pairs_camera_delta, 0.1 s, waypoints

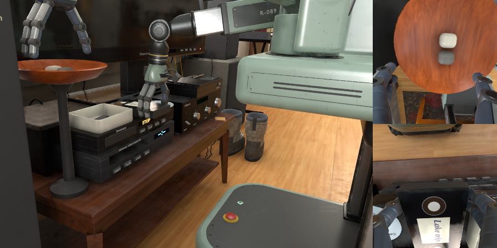R -103 -47 960, -10 94 33, -46 25 -85, 97, tips 0 -59 146, 12 55 147, -12 55 147. L -269 -162 637, -4 95 30, 46 -25 85, 126, tips 0 75 145, 12 -74 147, -12 -74 147. Camera 417, 4 -95 -30

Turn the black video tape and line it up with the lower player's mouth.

R: position x=+1 y=-12 z=-4 rotation rx=-1.1 ry=+0.5 rz=-1.6 grip=-14 thumb thumb_x=+0 thumb_y=+26 thumb_z=+0 index index_x=+0 index_y=-22 index_z=+0 middle middle_x=+0 middle_y=-22 middle_z=+0 | L: position x=+1 y=+0 z=-1 rotation rx=+0.0 ry=+0.0 rz=+0.1
